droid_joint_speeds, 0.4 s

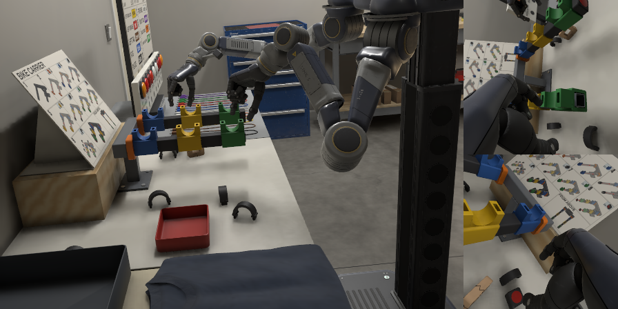R joints 53 69 -68 71 88 -59 -29, 628 -262 180, 14 19 -97, 80 56 23, 36, tips 15 12 124, 15 82 125, 6 44 74, -10 40 66, -22 39 60. L joints 42 51 -57 127 43 -95 -11, 443 121 228, 37 20 -91, -57 82 -5, 36, tips 15 -12 125, 15 -81 126, 6 -43 74, -10 -40 66, -21 -39 60. Torso joints 574. Base. Camera 507 1362 560, -2 -94 -34, -100 5 -8

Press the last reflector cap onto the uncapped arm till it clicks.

[0.00, -0.09, -0.07, -0.19, -0.07, 0.16, 0.52, 0.62, 0.000, 0.000, 0.000, 0.000, 0.000, 0.000, 0.000, 0.000, 0.000, 0.000, 0.000, 0.000, 0.000, 0.000, 0.000, 0.20, 0.00, 0.21, -0.58, 0.24, 0.06, -0.23, 0.63, 0.000, 0.000, 0.000, 0.000, 0.000, 0.000, 0.000, 0.000, 0.000, 0.000, 0.000, 0.000, 0.000, 0.000, 0.000, 0.001, 0.000, 0.000, 0.000]
